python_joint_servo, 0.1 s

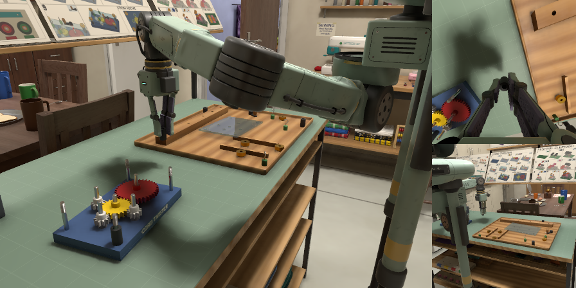R joints -72 105 78 106 72 97 -17, 671 131 109, 0 -1 -100, -34 -94 1, 15. Torso joints 599. Base. Camera 166 795 384, 43 -83 -36, -88 -47 0
arm.servo_j([-1.255, 1.834, 1.359, 1.846, 1.251, 1.695, -0.292])
arm.gripper.move(0.015)
torso.move(0.599)
base.move(0.000, 0.000, 0.000)

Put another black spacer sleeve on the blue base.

arm.servo_j([-1.335, 1.825, 1.354, 1.791, 1.269, 1.724, -0.160])
arm.gripper.move(0.009)
